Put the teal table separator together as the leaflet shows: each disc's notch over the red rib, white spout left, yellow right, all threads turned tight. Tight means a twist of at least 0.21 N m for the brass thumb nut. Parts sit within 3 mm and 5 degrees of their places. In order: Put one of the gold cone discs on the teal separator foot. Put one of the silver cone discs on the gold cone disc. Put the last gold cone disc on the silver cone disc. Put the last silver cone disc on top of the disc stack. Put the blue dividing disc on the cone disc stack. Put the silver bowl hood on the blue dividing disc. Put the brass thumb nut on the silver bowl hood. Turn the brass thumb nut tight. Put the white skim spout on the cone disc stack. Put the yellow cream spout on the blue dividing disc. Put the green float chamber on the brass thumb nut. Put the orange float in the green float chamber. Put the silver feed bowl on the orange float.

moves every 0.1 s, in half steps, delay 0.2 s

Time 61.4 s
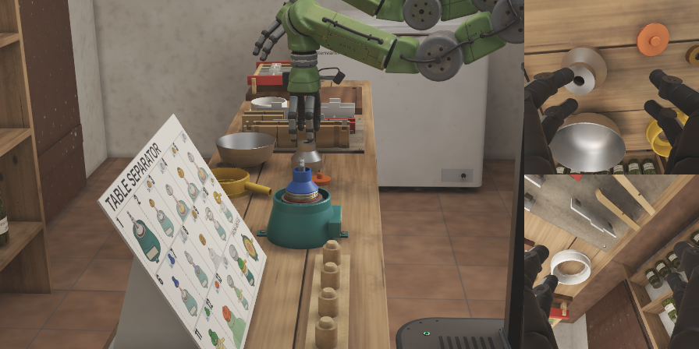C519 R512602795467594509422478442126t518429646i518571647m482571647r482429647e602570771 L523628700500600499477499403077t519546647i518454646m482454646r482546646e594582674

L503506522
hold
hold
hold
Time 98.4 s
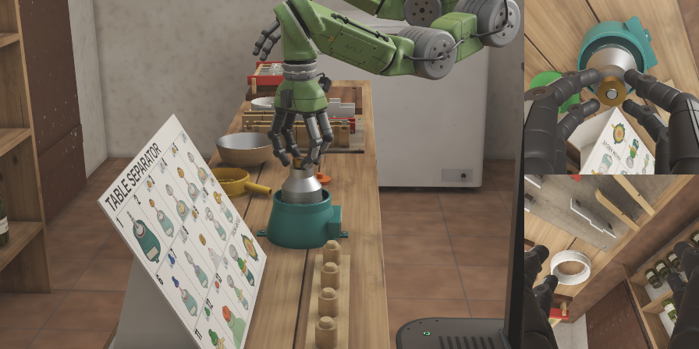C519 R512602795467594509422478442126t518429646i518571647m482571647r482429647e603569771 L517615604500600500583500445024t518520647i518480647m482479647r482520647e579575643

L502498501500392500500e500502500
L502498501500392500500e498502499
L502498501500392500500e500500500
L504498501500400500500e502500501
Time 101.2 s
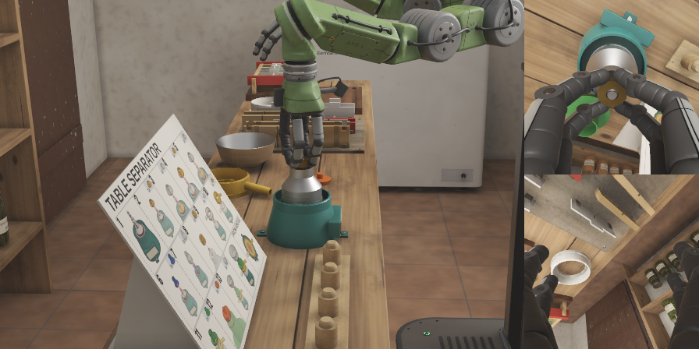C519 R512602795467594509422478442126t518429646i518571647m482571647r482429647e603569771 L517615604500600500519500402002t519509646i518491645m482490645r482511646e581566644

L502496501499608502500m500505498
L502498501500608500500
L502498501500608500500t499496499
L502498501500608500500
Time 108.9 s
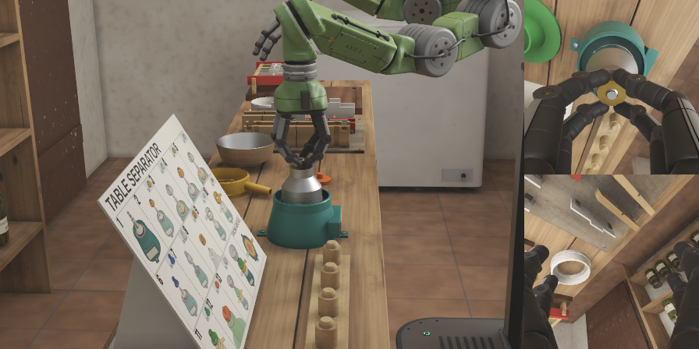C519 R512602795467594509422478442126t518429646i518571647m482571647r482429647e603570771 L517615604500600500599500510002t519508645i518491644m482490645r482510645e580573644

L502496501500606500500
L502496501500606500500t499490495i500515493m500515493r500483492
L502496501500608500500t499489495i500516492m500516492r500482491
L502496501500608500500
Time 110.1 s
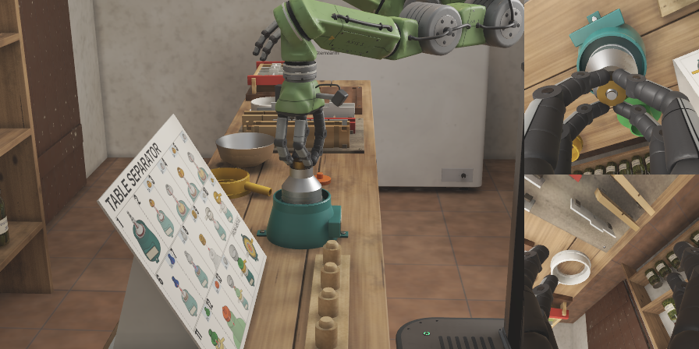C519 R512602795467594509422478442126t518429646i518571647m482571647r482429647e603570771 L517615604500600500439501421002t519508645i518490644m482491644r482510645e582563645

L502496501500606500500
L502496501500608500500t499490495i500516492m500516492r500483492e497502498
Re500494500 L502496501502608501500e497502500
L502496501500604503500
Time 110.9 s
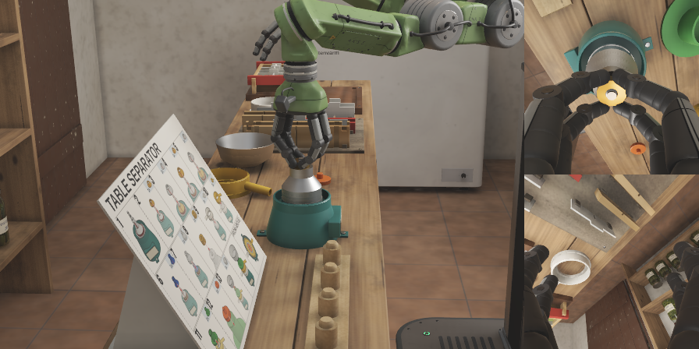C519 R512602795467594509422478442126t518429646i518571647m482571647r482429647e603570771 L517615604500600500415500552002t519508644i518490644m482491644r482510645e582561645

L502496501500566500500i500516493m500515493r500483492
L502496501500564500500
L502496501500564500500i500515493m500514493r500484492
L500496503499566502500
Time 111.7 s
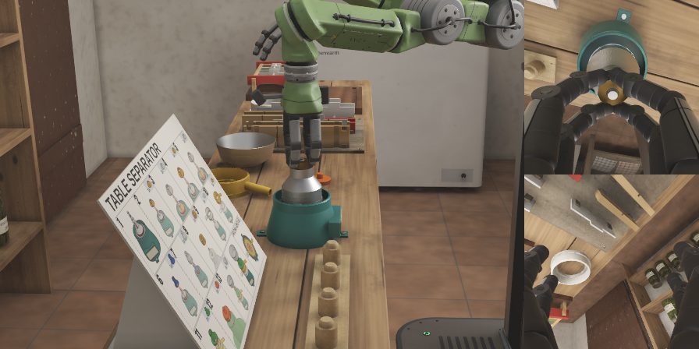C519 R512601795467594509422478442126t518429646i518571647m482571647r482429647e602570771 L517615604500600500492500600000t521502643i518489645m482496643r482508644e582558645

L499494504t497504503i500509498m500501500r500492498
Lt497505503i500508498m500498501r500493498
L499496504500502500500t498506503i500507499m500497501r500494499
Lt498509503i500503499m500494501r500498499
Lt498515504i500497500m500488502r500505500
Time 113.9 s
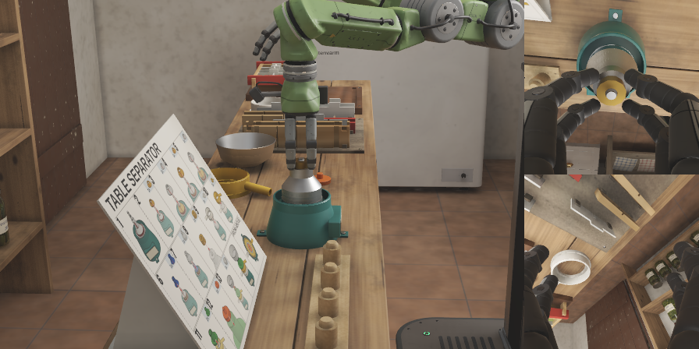C519 R512602795467594509422478442126t518429646i518571647m482571647r482429647e603570771 L517615604500600500504500600024t519520647i518480647m482480646r482520646e582557645

hold
L502498501500478500500
L502498501500440500500
L502498501500410500500
L502498501500400500500
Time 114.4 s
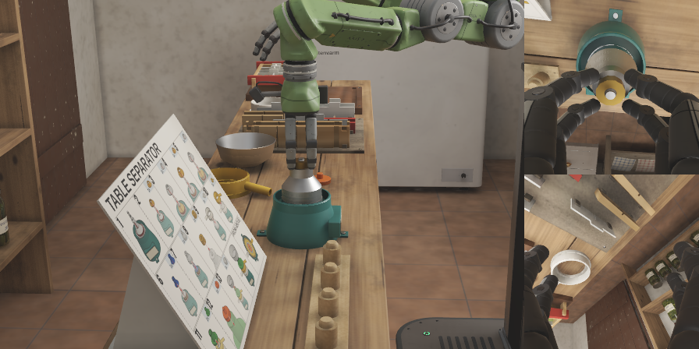C519 R512602795467594509422478442126t518429646i518571647m482571647r482429647e603570771 L517615604500600500499500600024t519520647i518480647m482480646r482520646e582557645

L502498501500400500500
L502498501500400500500
L503498500500398500500
L503498500500398500500
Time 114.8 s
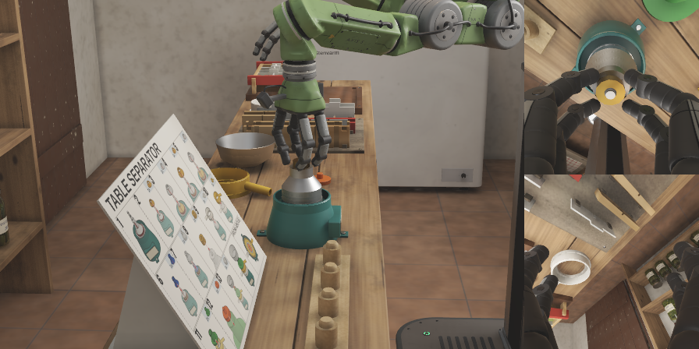C519 R512602795467594509422478442126t518429646i518571647m482571647r482429647e603570771 L517615605500600500436500577024t519520647i518480647m482480646r482520646e582561645

L502498501500400500500
L502498501500400500500
L502498501500420500500
L503500502500460500500
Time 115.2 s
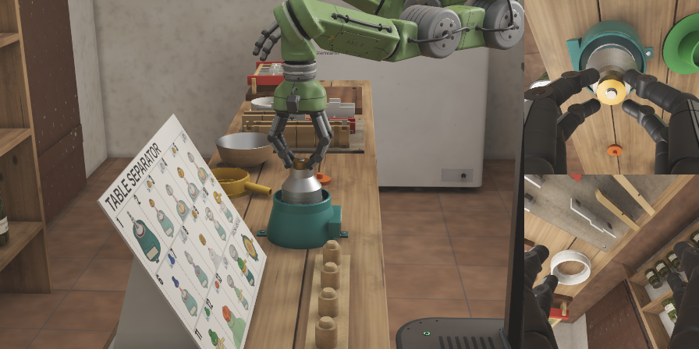C519 R512602795467594509422478442126t518429646i518571647m482571647r482429647e603570771 L517615604500600500401500515024t519520647i518480647m482480646r482520646e581565644

hold
L503498500500500500500
Lt500495500i500505500m500504500r500495500
L502498501
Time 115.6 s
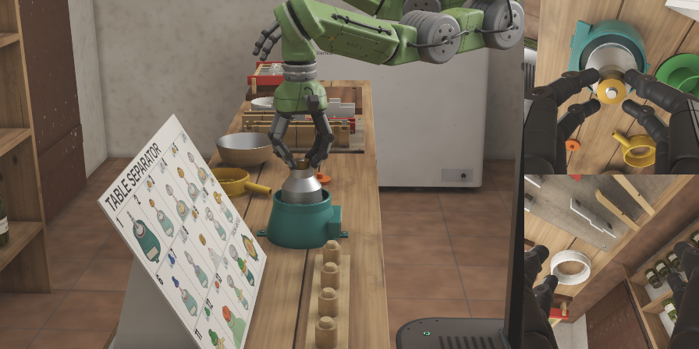C519 R512602795467594509422478442126t518429646i518571647m482571647r482429647e603570771 L517615605500600500402500479024t519520647i518480647m482480646r482520646e581567644

Lt500495500i500505500m500504500
Lt500495500i500505500m500504500r500495500
Li500505500m500504500r500495500
Lt499500500i500501500m500504500
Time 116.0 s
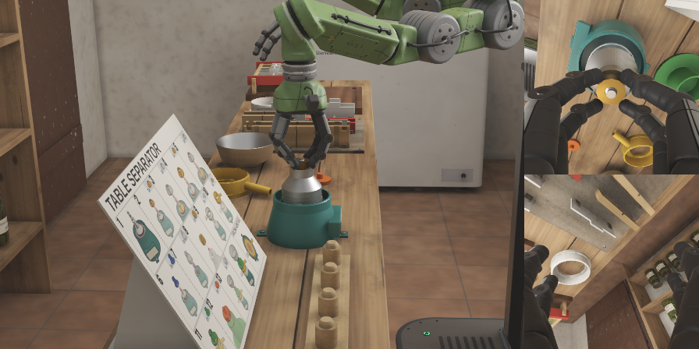C519 R512602795467594509422478442126t518429646i518571647m482571647r482429647e603570771 L517615604500600500402500479015t519515647i518484647m482483646r482516646e581567644

Lt500491496i500513494m500511495r500489495
Lt500483492i500524488m500521489r500480489
L502498501500516500500t500486494i500519491m500515493r500485492
L503496500499542502500t500489495i500517493m500507497r500492497
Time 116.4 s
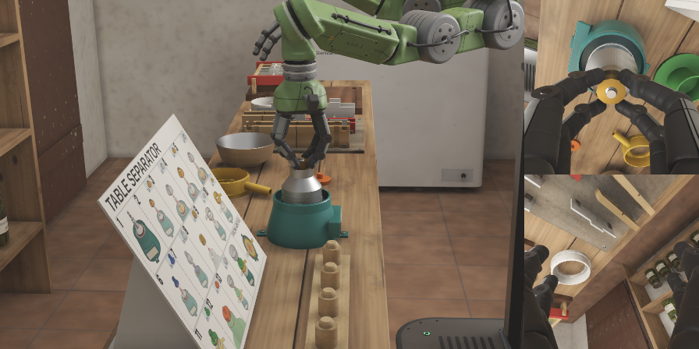C519 R512602795467594509422478442126t518429646i518571647m482571647r482429647e603570771 L517615604500600500402500479011t518513647i518486647m482488646r482511646e581567644

L503496500499564502500i500515494m500501501r500498500
L503498500500572500500t499491496i500517493m500496503
L503500500500574500500m500502499r500491495
L503500500500572500500t498494497i500516493m500499500r500490495
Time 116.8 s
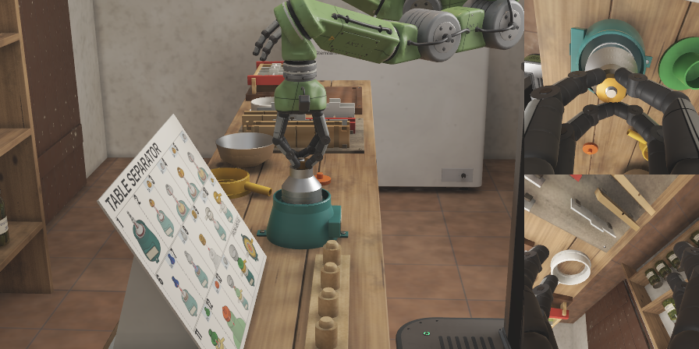C519 R512602795467594509422478442126t518429646i518571647m482571647r482429647e603570771 L517615605500600500400500504007t520509645i518486647m482499641r482507644e581566645

L503498500499572502500t497498499i500514494m500496502r500491496
L501498498499574502500t497501500i500512495m500492503r500492497
L504498498499560502500t497502501i500513495m500493504r500490497
L504500498500532500500t497504503i500512496m500492505r500490497
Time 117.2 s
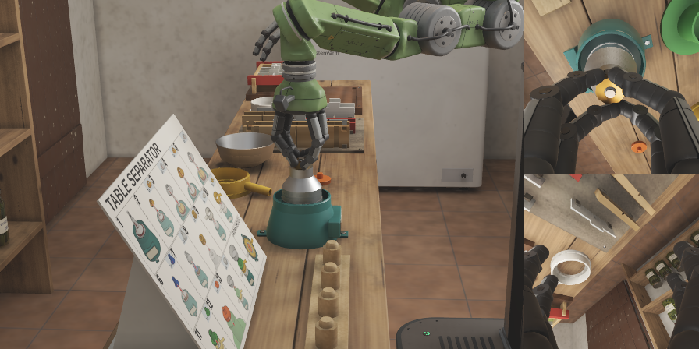C519 R512602795467594509422478442126t518429646i518571647m482571647r482429647e603570771 L517615605500600501415500553001t521502642i518485647m482503639r482512645e581563645

L501500498t497505503
Lt497506504i500511497m500491505r500491498
Lt497507504i500509497m500489505r500493498
Lt499503502i500505499m500495503r500497499
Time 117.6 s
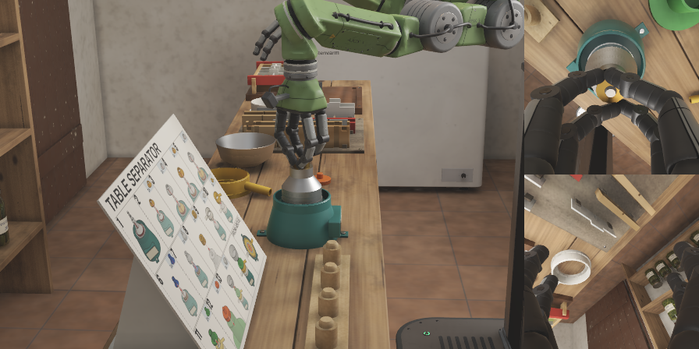C519 R512602795467594509422478442126t518429646i518571647m482571647r482429647e603570771 L517615605500600500432500574000t522500641i518486647m482503640r482513646e582562645

Lt500500499i500500499m500500499r500500499
Lt500501500i500499500m500499500r500501500
Lt500502500i500499499m500498500r500501499
Lt499504501i500498500m500497501r500502500
Lt499505501i500498499m500496501r500502499
Lt499516504i500493500m500483505r500506500
Lt498521506m500476507r500505500
Lt497523506i500496500m500471508r500503500
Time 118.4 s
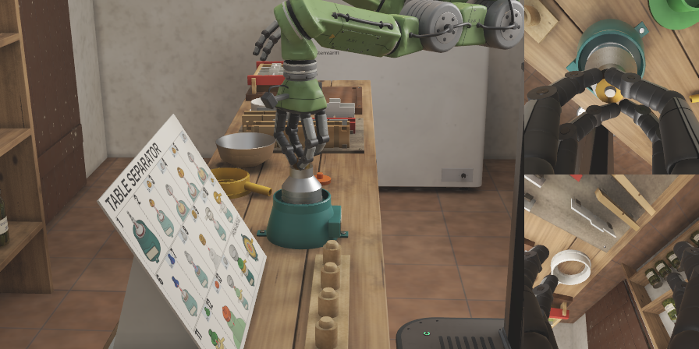C519 R512602795467594509422478442126t518429646i518571647m482571647r482429647e602570771 L517615605500600500433500574002t522501640i518482647m482502639r482516647e582562645

Lt497511503i500501500m500469508
Lt499501501i500503500m500470507
Lt500496500m500494502
Lm500507500
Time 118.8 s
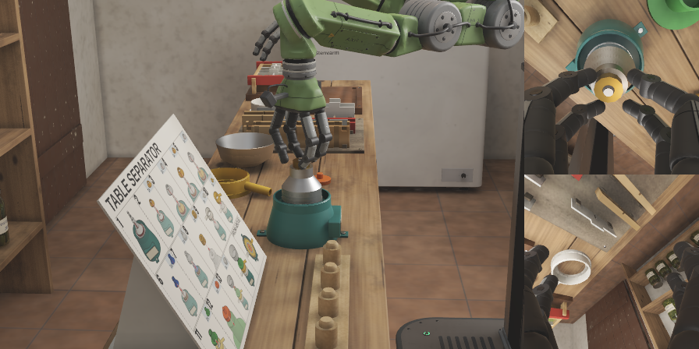C519 R512602796467594509422478442126t518429646i518571647m482571647r482429647e603570771 L517615605500600500433500574031t519524646i518477647m482479646r482520646e582562645

Lm500512499
hold
hold
hold
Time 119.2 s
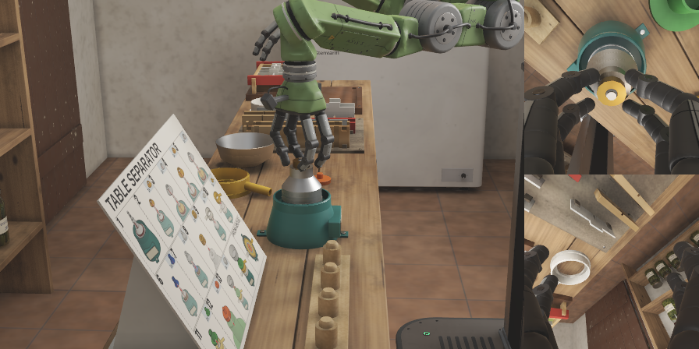C519 R512602795467594509422478442126t518429646i518571647m482571647r482429647e602570771 L517615604500600500433500574024t519520646i518480647m482476648r482520646e582562645

L503500500t500497500i500504499m500504499r500498500
Lt500495500i500506499m500506499r500496500
L502500501i500506500m500506500r500496500
Lt500495500i500505500m500505500r500496500
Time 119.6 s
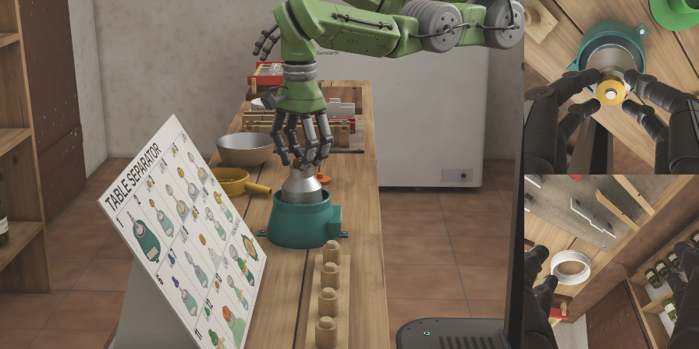C519 R512602795467594509422478442126t518429646i518571647m482571647r482429647e603570771 L517615604500600500433500574021t519519646i518482647m482481647r482519646e582562645

Lt500495500i500499500m500499500r500495500
Lt500495500
Lt500501500r500495500
Lr500495500
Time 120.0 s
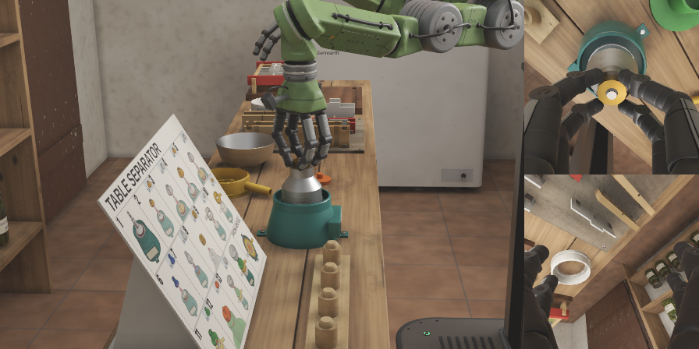C519 R512602795467594509422478442126t518429646i518571647m482571647r482429647e603570771 L517615604500600500433500574014t519513647i518483647m482483647r482514646e582562645

Lt500502500r500495500
Lt500495499i500507498m500507498r500494498
Lt500485494i500521492m500520492r500482491
Lt500478489i500532483m500531484r500471482
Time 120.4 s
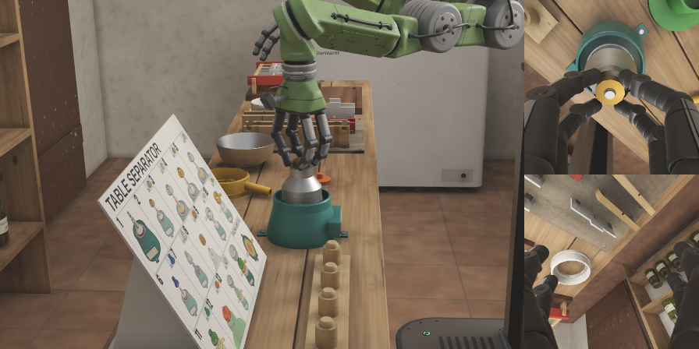C519 R512602795467594509422478442126t518429646i518571647m482571647r482429647e603570771 L517615605500600500433500574016t519514647i518482647m482482647r482511647e582562645

L502500501500502500500t499478487i500536479m500529483r500468479
L502498501500516500500t498481489i500530483m500525486r500472482
L500496500500532503500t498483490i500530483m500524486r500472482
L499496502500542503500t497486492
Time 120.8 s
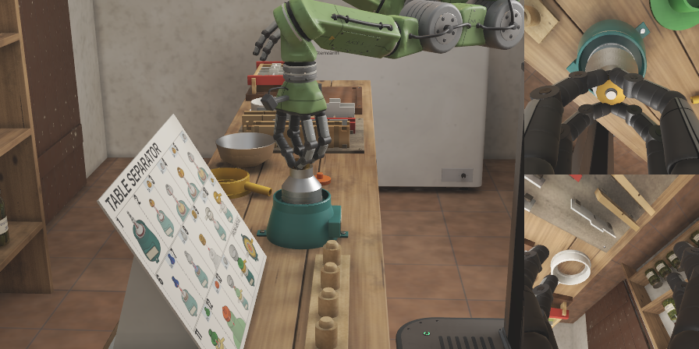C519 R512602795467594509422478442126t518429646i518571647m482571647r482429647e603570771 L517615604501600500434500575000t521504643i518488644m482494643r482505644e582562645

L499496502499544502500
L499496502500544500500
L497496500500542500500
L497496500500528500500
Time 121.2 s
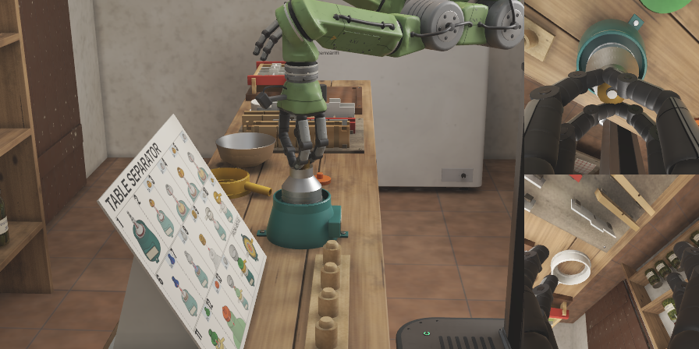C519 R512602795467594509422478442126t518429646i518571647m482571647r482429647e602570771 L517615604500600500456500590000t522498641i518487645m482499641r482507644e582561645

Lt496490495i500534482m500518489r500467481
L496496502500506503500
hold
hold
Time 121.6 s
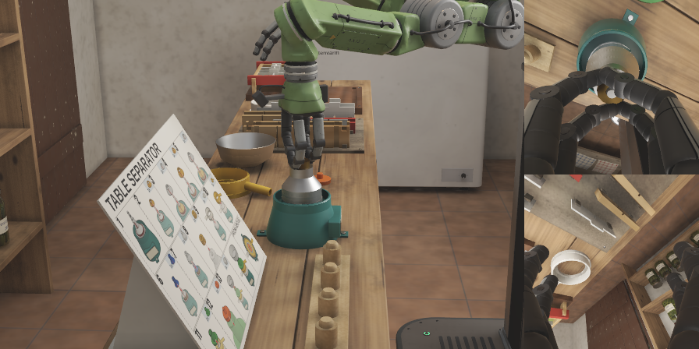C519 R512602795467594509422478442126t518429646i518571647m482571647r482429647e602570771 L517615604501600500470500595000t522494640i518488645m482501640r482509646e582560645

Lt497492494m500517489r500466479
Lt497499497i500525487m500509494r500475486
Lt497513503i500507496m500492502r500494496
Lt497521506i500494500m500480506r500509500
Lt497524507i500492501m500477507r500510501
Lt497529508i500491501m500473509r500508501
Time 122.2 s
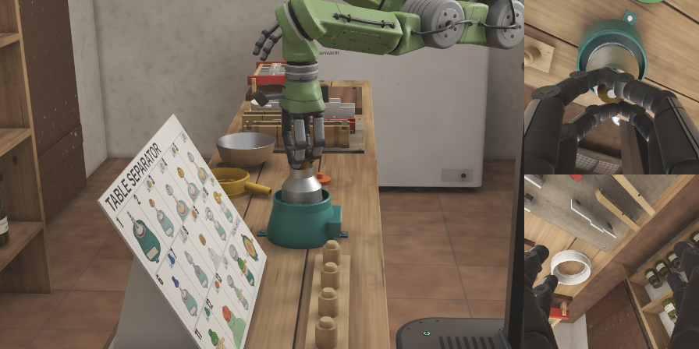C519 R512602795467594509422478442126t518429646i518571647m482571647r482429647e602570771 L517615604500600500470500596000t522495639i518488646m482501640r482510646e582560645

Lt497532509i500495501m500469510
Lt497532508m500468508
L500506497500498500500t498505501i500501500m500480504
L502498497500478500500t500492499i500501500m500502500
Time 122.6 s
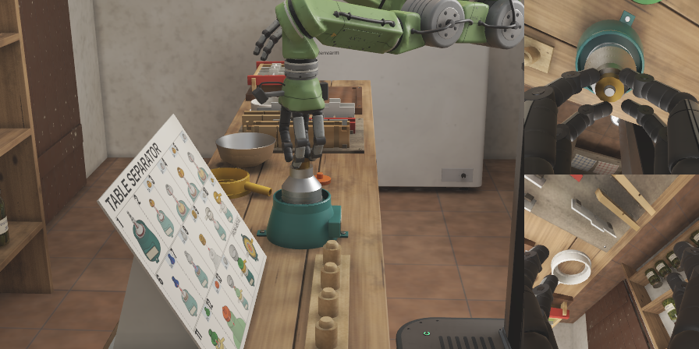C519 R512602795467594509422478442126t518429646i518571647m482571647r482429647e602570771 L517614605500600500471500596026t519522647i518479646m482486645r482519647e582560645

L504496498500456500500t500489499m500510499
L504496501500446500500t500493499m500511498
L503496502500446500500t500497499
L502498504500466500500
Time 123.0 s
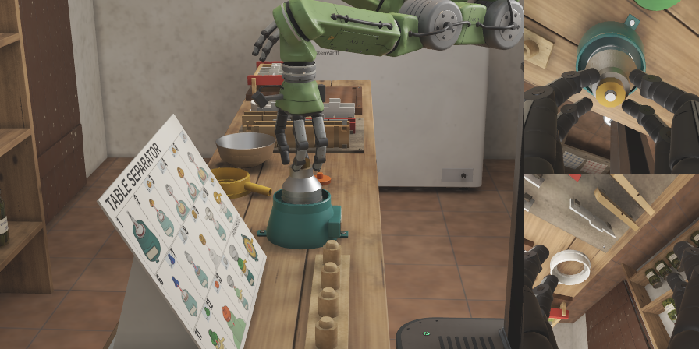C519 R512602795467594509422478442126t518429646i518571647m482571647r482429647e603570771 L516615604500600500457500590027t518523647i518480647m482473648r482520647e582561645

hold
L502500501500498500500m500501500
hold
hold
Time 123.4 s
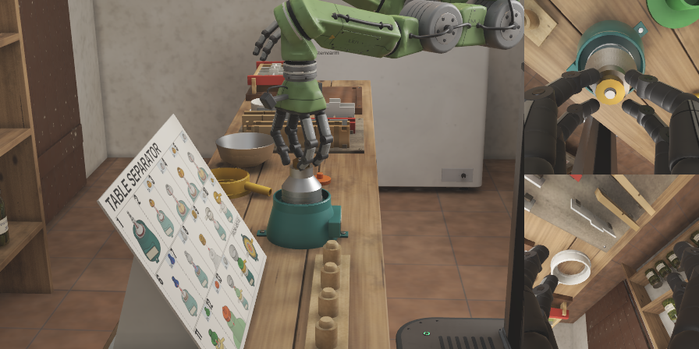C519 R512602795467594509422478442126t518429646i518571647m482571647r482429647e603570771 L517615605500600500435500576024t518520646i518480647m482479647r482520647e582562645

R501508516500506497500e497498500 L503476500e497498498
R496518532496512495500 L501454506500498500500t500503500i500497500m500497500r500503500
R491528551496520492500 L498448529500488503500t500505500i500495500m500495500r500505500
R486538565496524489500 L496456555501478506500t500502500i500497500m500497500r500503500
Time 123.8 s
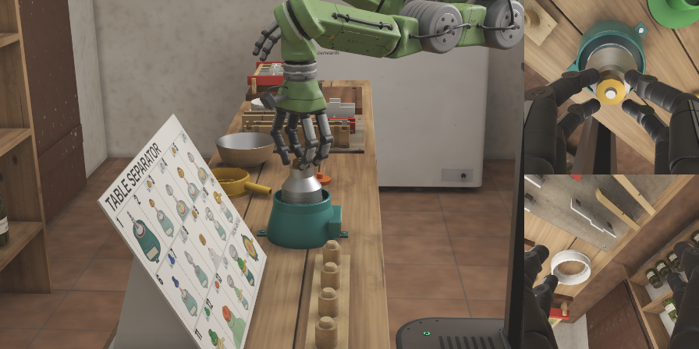C519 R512602796468594510421479443126t518429646i518571647m482571647r482429647e602570771 L517614604500600500435500576024t518520646i518480647m482480647r482520647e582562645

R486542575497528488500 L493468572502470507500t500506500i500493500m500493500r500507500
R486544578497530488500 L492478580505464506500t500503500i500497500m500497500r500503500
R487544576500532487500 L494484581507462508500t500508500i500492500m500492500r500508500
R487542576501532488500 L492486580507464508500t500502500i500497500m500498500r500502500
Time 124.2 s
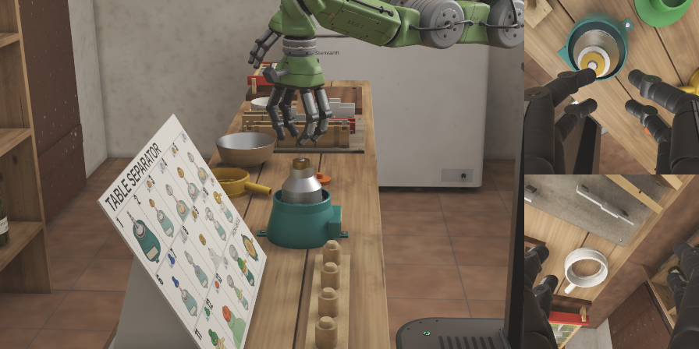C519 R509610808477597511411484458126t518429646i518571647m482571647r482429647e594569776 L515605614496600500425497566033t518525646i518476647m482475647r482524647e584561649

R486542575501530488500 L492486580507464508500t500506500i500493500m500493500r500507500
R486542575501530488500 L492486580508464506500t500502500i500497500m500497500r500503500
R487540570503528490500 L492486580508464506500t500507500i500493500m500492500r500508500
R488536562503526492500 L492486580508464506500t500502500i500498500m500498500r500502500
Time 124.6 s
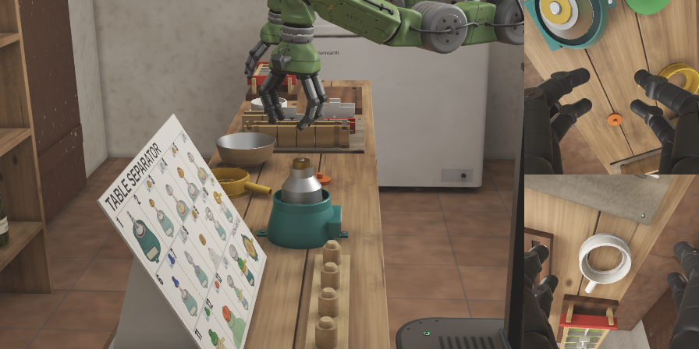C519 R506619824489598514403493479126t518429646i518571647m482571647r482429647e582568784 L513602631490599502410490543045t518531647i518469647m482470647r482530647e587564655

R493528545504520495500 L493486578508464506500t500507500i500493500m500493500r500507500
R495516529504512498500 L493486578510464507500t500502500i500497500m500498500r500502500
R499506514503506500500 L492484577510464507500t500507500i500492500m500493500r500508500
L492486577511466506500t500502500i500498500m500498500r500503500
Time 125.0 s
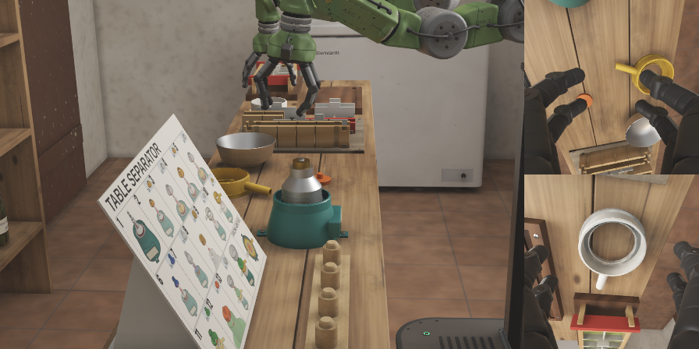C519 R503627837499599516400500497126t518429646i518571647m482571647r482429647e573565792 L510599648485599504403484518056t518536647i518464647m482464647r482536647e589568660

L493486578511466506500t500507500i500493500m500493500r500507500
L493486578512464507500t500502500i500498500m500497500r500502500
L491486578512464507500t500507500i500493500m500492500r500507500e493508522
L491486578514466505500t500502500i500497500m500497500r500503500
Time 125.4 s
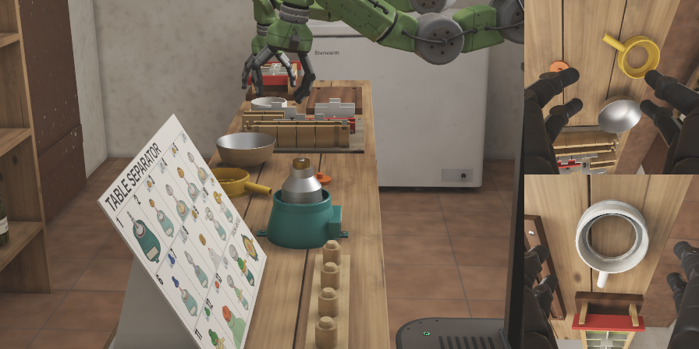C519 R503628839500599517400500500126t518429646i518571647m482571647r482429647e571564793 L508596664479598505403479491067t518542647i518459647m482459647r482542647e589572665

L493486578514466505500t500507500i500493500m500493500r500507500
L492486577514466505500t500502500i500497500m500498500r500503500
L493486572514466505500t500507500i500493500m500493500r500507500
L493486565514470505500t500502500i500497500m500497500r500502500
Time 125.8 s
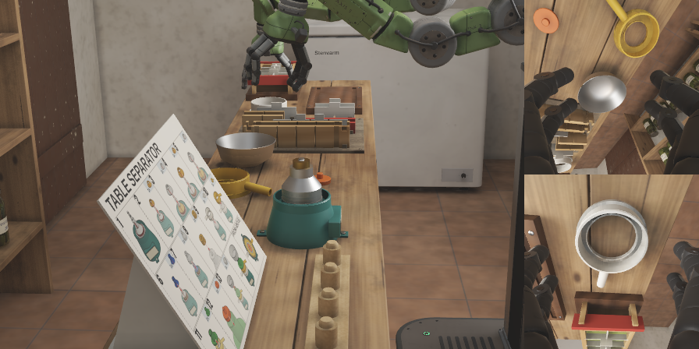C519 R503628839500598517400500500126t518429646i518571647m482571647r482429647e572564793 L505593681473596507409477465078t518547647i518453647m482453647r482547647e588574669

L495490549510478503500t500507500i500493500m500493500r500507500
L499494532506486502500t500511500i500489500m500489500r500511500
R502498497 L502496514t500515500i500485500m500485500r500516500
L502496501502498501500t500514500i500483499m500483499r500517499
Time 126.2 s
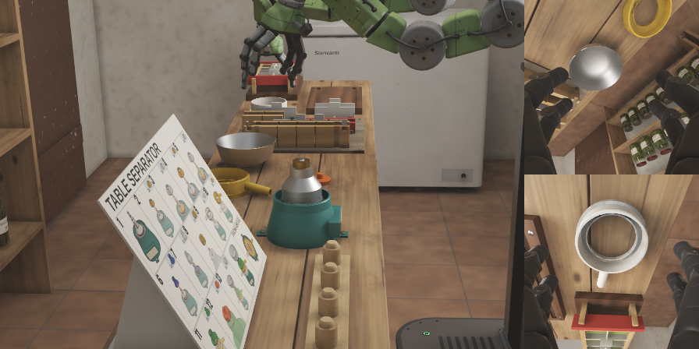C519 R503628839500598517400500500126t518429646i518571647m482571647r482429647e572564793 L503591695468594508420478445090t518553647i518447647m482447647r482552647e585576674

Lt500511500i500488499m500488499r500512499
L502500497
Lt500503500i500498500m500498500
hold
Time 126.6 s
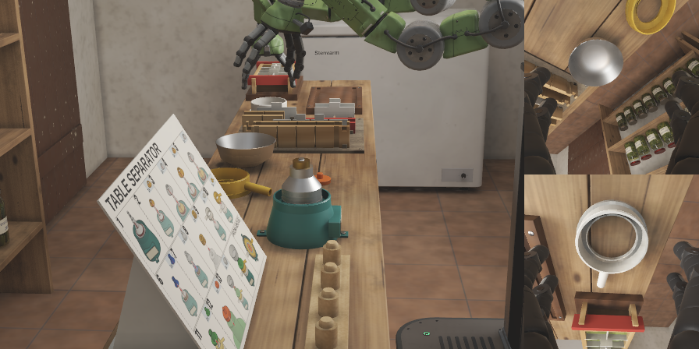C519 R503628839500598517400500500126t518429646i518571647m482571647r482429647e572564793 L503590697467594509422478442126t518571647i518428646m482428646r482572647e584576675

L502500497
R502496497
hold
hold
hold
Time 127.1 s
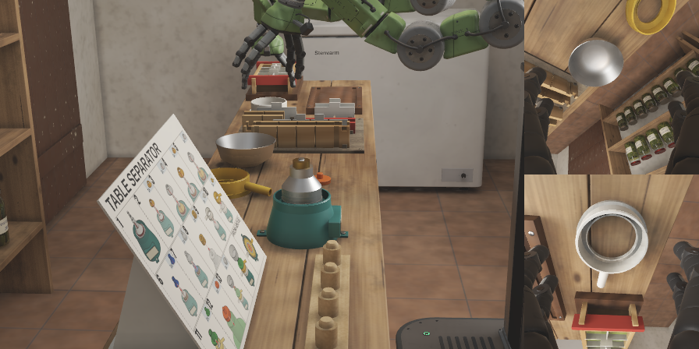C519 R503628839500598517400500500126t518429646i518571647m482571647r482429647e572564793 L503590697467594509422478442126t518574647i518426646m482426646r482574646e584576675

R503514500
R502532504
R502550507
R501556508
R502550507
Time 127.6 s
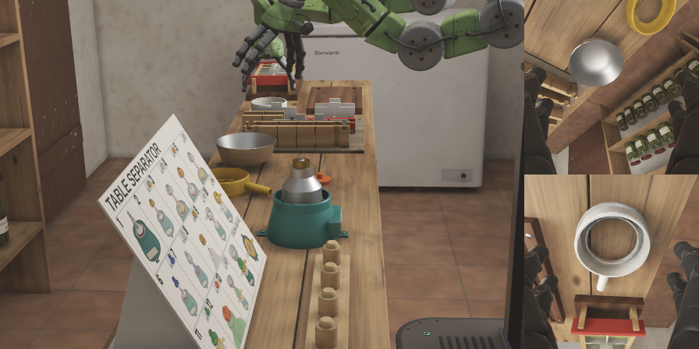C519 R503632840500599517400500500126t518429646i518571647m482571647r482429647e571566793 L503590697467594509422478442126t518574647i518426646m482426646r482574646e584576675

R502536504
R503526502
R504518501
R503508500
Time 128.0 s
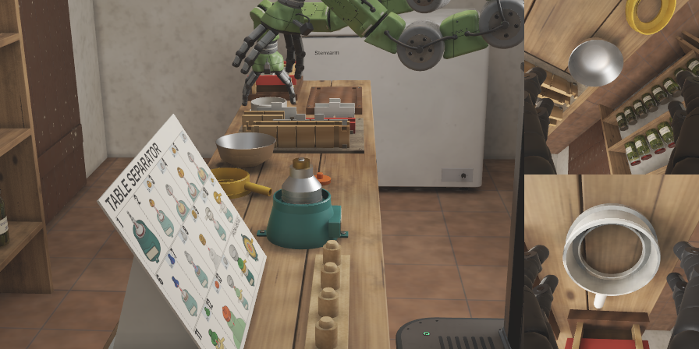C519 R503642841500599517400500500126t518429646i518571647m482571647r482429647e570568794 L503590697467594509422478442126t518574647i518426646m482426646r482574646e584576675

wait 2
Rt500504500i500498499m500497500r500502499
Rt500509500i500493499m500491500r500508499
Rt500512500i500489500m500488500r500511500
R501498498t500510500i500488500m500488500r500512500
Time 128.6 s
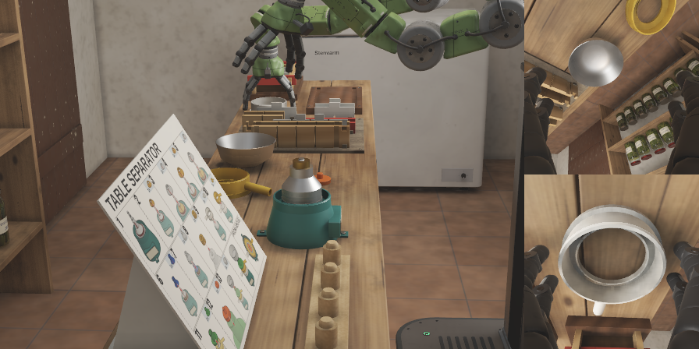C519 R503645842500599517400500500125t518430646i518571647m482570647r482430647e570569795 L503590697467594509422478442126t518574647i518426646m482426646r482574646e584576675

Rt500507500i500488500m500488500r500512500
Rt500505500i500490500m500495500r500505500
Rt500495500i500499500m500501500r500499500
Rt500499501i500493501m500491501r500510501
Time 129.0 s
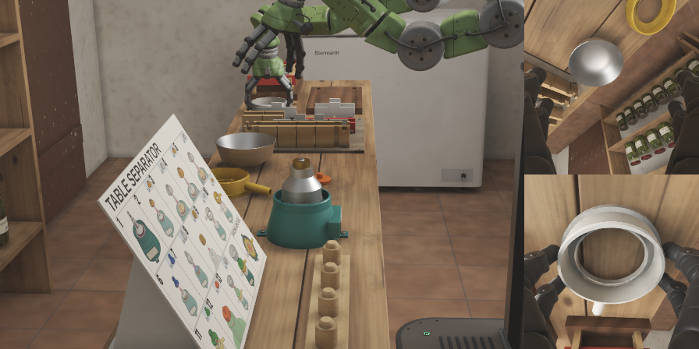C519 R503645842500599517400500500098t518442647i518557647m482557647r482443646e570569795 L503590697467594509422478442126t518574647i518426646m482426646r482574646e584576675

Rt500506502i500485501m500483501r500519501
Rt500513502i500477500m500475500r500526500
Rm500477500
Rr500526500
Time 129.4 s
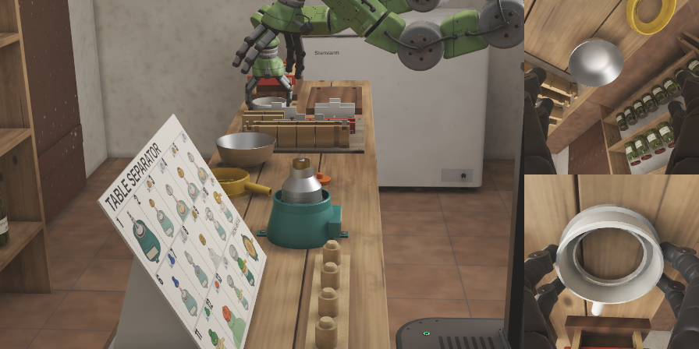C519 R503645842500599517400500500095t519442648i518553647m482554647r482442646e570569795 L503590697467594509422478442126t518574647i518426646m482426646r482574646e584576675

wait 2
R502474497
R502446497500498500500
R502416491500494500500
R505400484500488497500
R503396472498478496500
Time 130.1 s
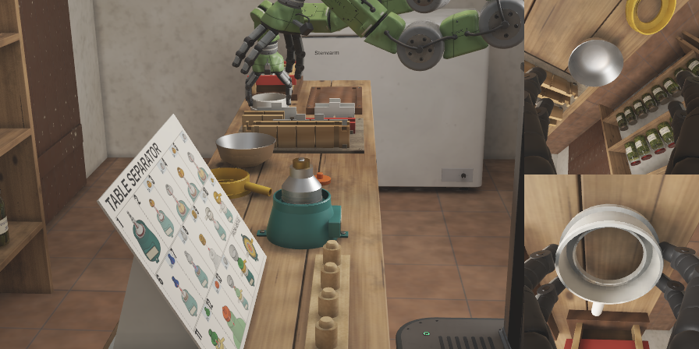C519 R503640842500599517400500499095t519442648i518553647m482554647r482442646e571568794 L503590697467594509422478442126t518574647i518426646m482426646r482574646e584576675

R503406462496468495500
R506424456496464492500
R505442454496462492500
R505456454496462492500e502470484
